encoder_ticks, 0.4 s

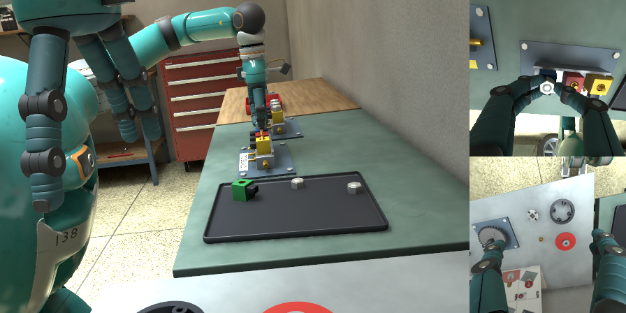R joints 17 134 29 101 -47 95 122, 408 -328 238, 0 0 -100, 0 100 0, 126, tips 0 -75 146, 12 74 147, -12 74 147. L joints 109 102 -73 115 -74 91 -40, 432 366 88, 0 0 -100, 19 -98 0, 13, tips 0 16 144, 12 -14 146, -12 -15 146. Torso joints 386. Base. Camera 574 -616 317, -20 93 -30, 98 17 -13
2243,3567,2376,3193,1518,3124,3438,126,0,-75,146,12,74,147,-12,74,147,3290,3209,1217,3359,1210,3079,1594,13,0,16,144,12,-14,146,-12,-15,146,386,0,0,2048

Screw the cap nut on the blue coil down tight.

2240,3567,2375,3195,1518,3121,3438,126,0,-75,146,12,74,147,-12,74,147,3285,3213,1218,3364,1207,3075,995,0,0,-7,134,12,1,140,-12,5,138,387,0,0,2048
